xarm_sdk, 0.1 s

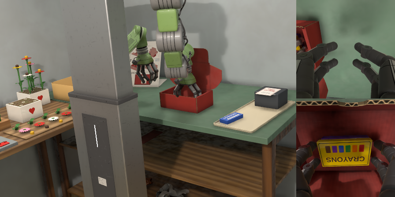R 465 6 30, 0 0 -100, 1 100 0, 105, tips 19 -61 146, 18 60 147, -18 60 147, -18 -61 146. L 429 225 130, 10 -7 -99, 1 100 -7, 30, tips 18 23 147, 18 -23 147, -18 -23 147, -18 23 146. Base. Camera -1084 -1077 629, 72 63 -29, 63 -77 -9
right.set_servo_cartesian([464.8, 5.9, 30.0, -179.7, 0.2, 179.6])
right.set_gripper_position(709)
right.move_thumb(18.6, -61.4, 146.5)
right.move_index(18.4, 59.8, 146.5)
right.move_middle(-18.4, 59.5, 146.6)
right.move_ring(-18.4, -61.1, 146.1)
left.set_servo_cartesian([429.3, 225.3, 130.0, -175.9, 6.0, 179.8])
left.set_gripper_position(204)
left.move_thumb(18.1, 23.3, 146.9)
left.move_index(18.4, -22.9, 146.7)
left.move_middle(-18.4, -23.0, 146.7)
left.move_ring(-18.4, 22.6, 146.4)
base.move(0.0, 0.0, 0.0)

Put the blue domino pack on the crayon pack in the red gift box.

right.set_servo_cartesian([465.0, 6.0, 30.1, -179.7, 0.2, 179.7])
right.set_gripper_position(723)
right.move_thumb(18.6, -62.0, 146.4)
right.move_index(18.4, 61.1, 146.4)
right.move_middle(-18.4, 60.7, 146.5)
right.move_ring(-18.4, -62.2, 146.0)
left.set_servo_cartesian([429.2, 225.3, 130.0, -176.0, 6.0, 179.8])
left.set_gripper_position(205)
left.move_thumb(18.1, 23.3, 146.1)
left.move_index(18.4, -23.4, 146.3)
left.move_middle(-18.4, -23.2, 146.3)
left.move_ring(-18.4, 23.0, 146.5)
base.move(-0.1, 0.1, 0.0)
